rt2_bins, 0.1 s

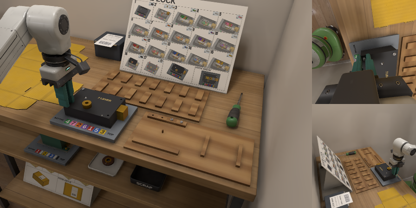R 607 169 921, 0 0 -100, 100 7 0, 13. Base. Camera 155 -299 1368, 74 31 -60, 41 -91 4

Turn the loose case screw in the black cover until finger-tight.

0 128 128 128 127 128 172 219 128 128 128
